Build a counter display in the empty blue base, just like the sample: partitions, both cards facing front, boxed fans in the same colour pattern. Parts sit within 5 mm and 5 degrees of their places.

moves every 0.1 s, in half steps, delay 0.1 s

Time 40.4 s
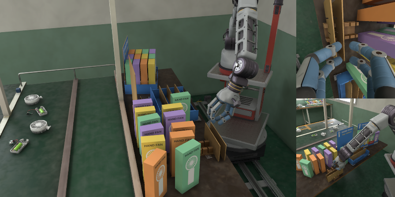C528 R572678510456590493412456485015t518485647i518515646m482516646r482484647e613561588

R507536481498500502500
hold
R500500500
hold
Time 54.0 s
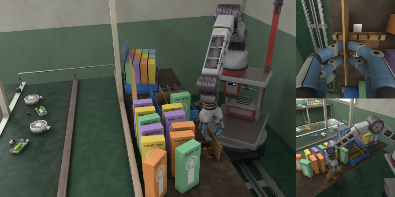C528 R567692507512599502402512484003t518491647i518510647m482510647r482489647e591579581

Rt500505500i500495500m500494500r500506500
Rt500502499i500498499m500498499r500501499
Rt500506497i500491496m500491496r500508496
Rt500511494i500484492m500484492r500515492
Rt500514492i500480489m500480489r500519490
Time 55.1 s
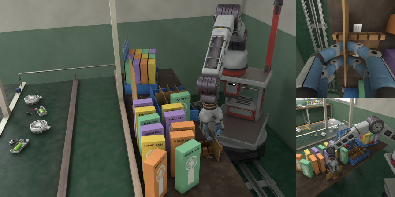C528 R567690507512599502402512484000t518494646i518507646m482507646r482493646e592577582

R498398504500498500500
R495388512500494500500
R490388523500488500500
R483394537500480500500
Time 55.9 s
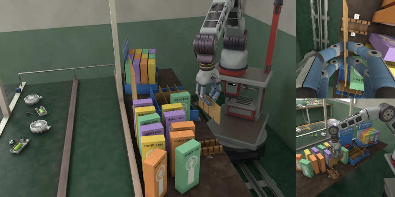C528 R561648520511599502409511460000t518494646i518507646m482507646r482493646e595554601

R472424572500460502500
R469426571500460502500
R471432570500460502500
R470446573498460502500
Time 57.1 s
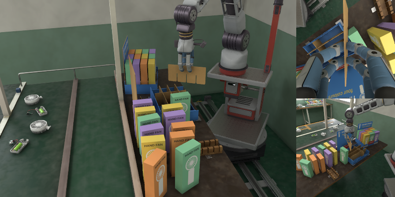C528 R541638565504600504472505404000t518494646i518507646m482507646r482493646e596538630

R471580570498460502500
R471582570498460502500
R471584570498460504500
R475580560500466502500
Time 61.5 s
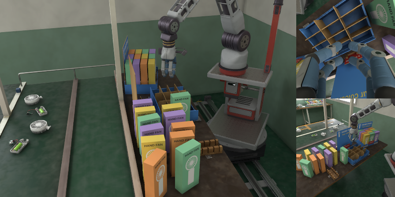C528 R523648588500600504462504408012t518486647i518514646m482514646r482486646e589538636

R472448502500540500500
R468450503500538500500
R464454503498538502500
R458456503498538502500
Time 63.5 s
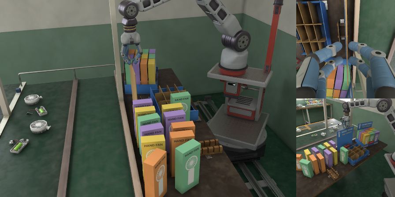C528 R478633591500600500401500484012t518486647i518514646m482514646r482486646e562556633

R494540496
R498538500
R500526500
R500510500
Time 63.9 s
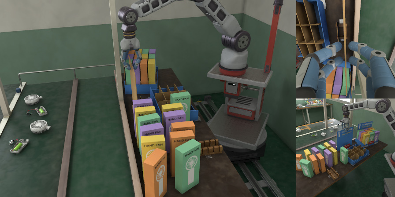C528 R477641591500600500401500484012t518486647i518514646m482514646r482486646e560557632

hold
hold
Rt500502500i500499500m500499500r500501500
Rt500505500i500496500m500496500r500505500
Rt500505500
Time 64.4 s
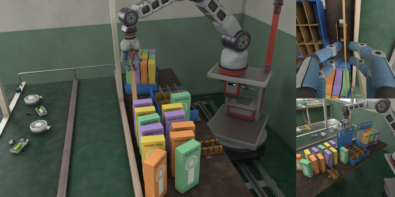C528 R477641591500600500401500484009t518488647i518513646m482513646r482487647e560557632

Rt500505500i500496500m500496500r500505500
Rt500505500i500496500m500496500r500505500
Rt500505500i500496500m500496500r500505500
Rt500501500i500499500m500499500r500502500
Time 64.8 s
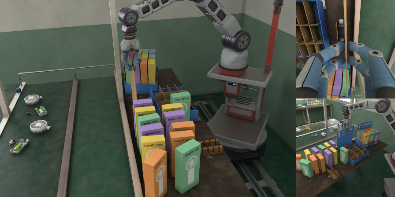C528 R477641591500600500401500484000t518493647i518509647m482509647r482493647e560557632

R500500500t500505497i500492496m500492496r500507496
Rt500510494i500485492m500485492r500514492
Rt500514493i500480490m500480490r500519490
Rt500513493m500482491
Ri500482491
R500496500r500517491
R500474500
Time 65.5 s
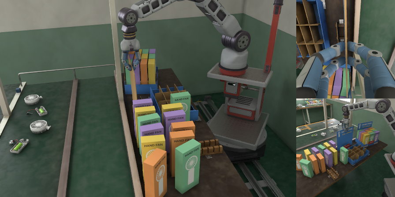C528 R477641591500600500401500484000t518494646i518508646m482508646r482494646e560557632

R500448500
R502422502
R508412503
R523414510496500500500
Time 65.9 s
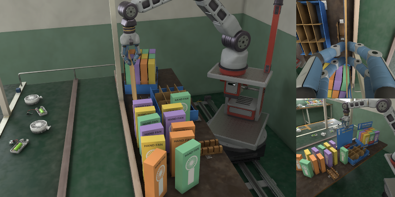C528 R478629591500600500401500484000t518494646i518508646m482508646r482494646e563555633

R542428519494500500500
R564448529492500499500
R581468534492500499500
R589478537492500499500
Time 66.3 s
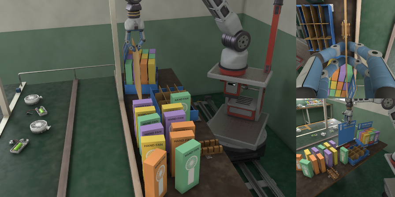C528 R488616595500600495401499484000t518494646i518508646m482508646r482494646e576543641

R585484537492500499500
R569498531492500499500
R548510522494500498500
R525512510
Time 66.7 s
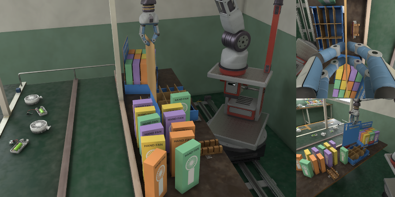C528 R504614602500599489401498484000t518494646i518508646m482508646r482494646e590535648

hold
hold
hold
R502512498
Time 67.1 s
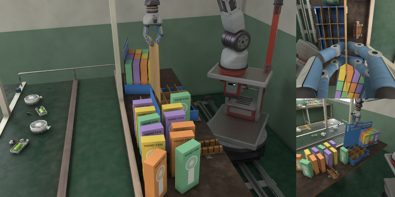C528 R506615603501599489401499483000t518494646i518508646m482508646r482494646e591535649

R504522494
R498522494500498500500
R492516497
R492516499
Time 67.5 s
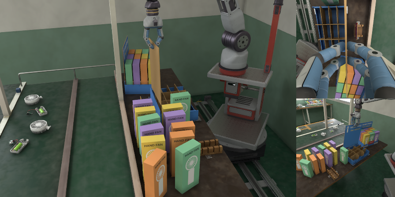C528 R505618602501599489402499483000t518494646i518508646m482508646r482494646e589535648

R496520500
R500522500500500502500
R502522498502500502500
R504518494506500502500
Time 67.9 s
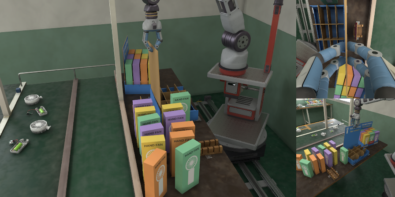C528 R505623602500599489402498483000t518494646i518508646m482508646r482494646e588536647

R503516492508500499500
R503514488508500501500
R503516484508500501500
R503518482508500501500
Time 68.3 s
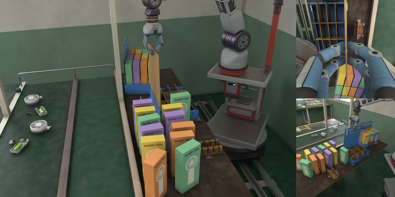C528 R505626600500600494402499483000t518494646i518508646m482508646r482494646e587537644

R501518482508502499500
R501510488
R500504496502500500500
hold
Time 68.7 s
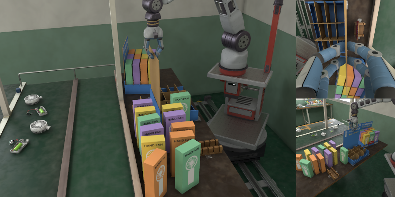C528 R506629597500600498401500483000t518494646i518508646m482508646r482494646e586538642

hold
R502510494t500509496i500486494m500486494r500513494
R503522490502500500500t500503499i500495498m500495498r500505498
R503534490t500499500i500501500m500501500r500499500
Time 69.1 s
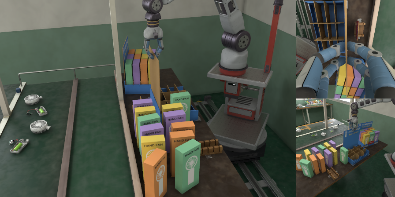C528 R506630596500600499401500483000t518494646i518508646m482508646r482494646e585538641

R504540494
R502544496
R500540498t500500499i500501500m500501500r500500499
R500526500t500497500i500503500m500503500r500497500
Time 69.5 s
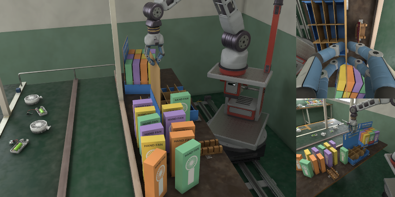C528 R506639595500600500401500483002t518492646i518510646m482510646r482492646e583540639

Rt500494500i500505500m500505500r500494500
hold
R500494500i500502500m500502500
R500468500
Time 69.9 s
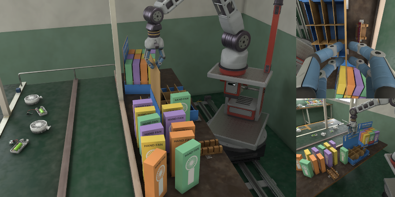C528 R506641595500600499401500483012t518487646i518514646m482514646r482487646e583540639

R496440500
R480426498502500498500
R458438495503500492500
R437490493503500488500
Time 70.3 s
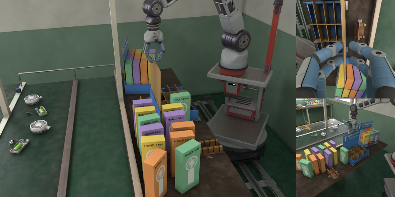C528 R504629595501600500401501483012t518486646i518514646m482514646r482486646e582540640

R427546492503500486500
R435588491503500488500
R451602494501500492500
R470608496500500496500
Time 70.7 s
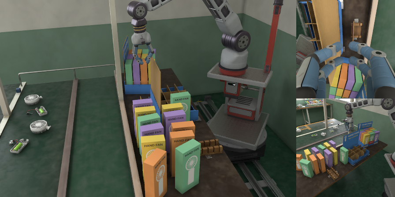C528 R491639593510599502402510483012t518486646i518514646m482514646r482486646e565553633

R480612498500500496500
R490612499
R496612500
R500610500
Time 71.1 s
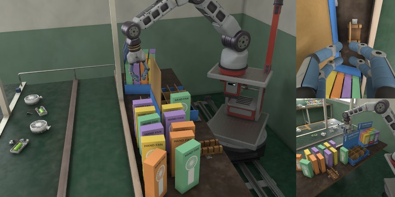C528 R487663593513599502402513483012t518486646i518514646m482514646r482486646e556562630

R500610500
R500594500
R500572500
R500538500
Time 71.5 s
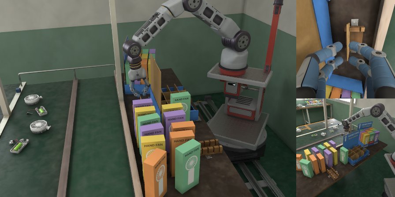C528 R487683593513599502402513483012t518486646i518514646m482514646r482486646e551570627

R500514500
hold
hold
R502514500
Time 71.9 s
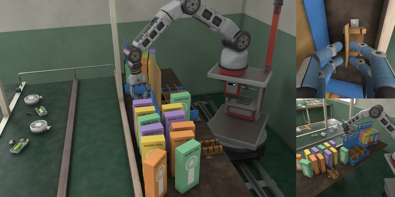C528 R487687593512599502402513483012t518486646i518514646m482514646r482486646e550571627

R502530500500502500500
R502540498
R502538500
R500524500
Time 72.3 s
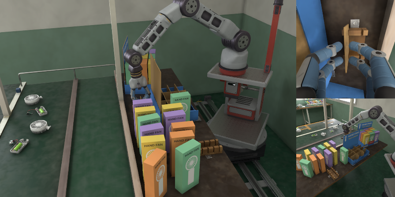C528 R488694592513599502402513484012t518486646i518514646m482514646r482486646e548574626

hold
R500500500
hold
Rt500501500i500499500m500499500r500501500
Rt500504500i500496500m500496500r500504500
hold
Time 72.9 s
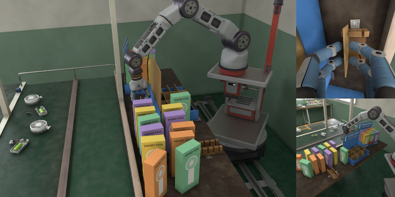C528 R488695593512599502402513484011t518487646i518514646m482514646r482487646e548575626

Rt500504500i500496500m500496500r500504500
Rt500504500i500495500m500496500r500504500
Rt500504500m500496500r500504500
Rt500502500i500495500m500496500r500504500
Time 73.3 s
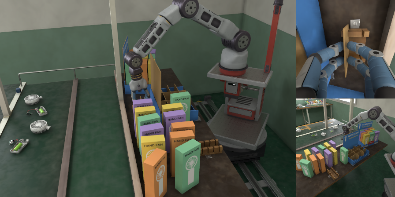C528 R488695593512599502402513484001t518492647i518509647m482509646r482491646e548575626

Rt500502499i500497499m500497499r500503499
Rt500507496i500489494m500490495r500510495
Rt500512494i500483491m500483491r500517491
Rt500514493i500481490m500481490r500518490
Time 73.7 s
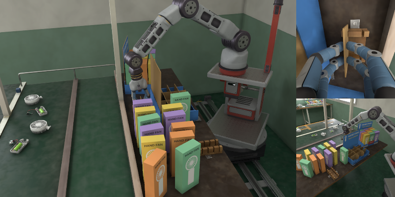C528 R488695593512599502402513484000t518493646i518507646m482507646r482493646e548575626

Rt500513494m500482491
R500494500
R500468500r500517491
R500436500
R500406500
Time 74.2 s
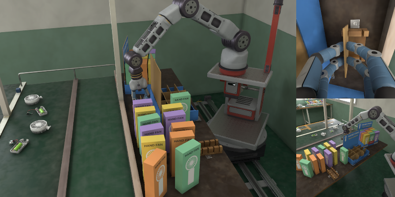C528 R488691593512599502402513484000t518494646i518507646m482507646r482494646e550572627

R500392500
R500384500
R500384500
R500384500
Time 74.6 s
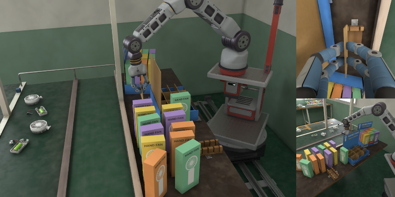C528 R488668592512599502402512484000t518494646i518507646m482507646r482494646e557562630

R500386500
R504386502
R512386503500500500500
R524388504
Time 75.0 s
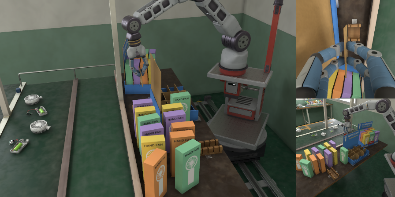C528 R488644593512599502402512484000t518494646i518507646m482507646r482494646e564554633

R537392505498500500500
R553400508498500502500
R569416513498500502500
R589452515498500502500
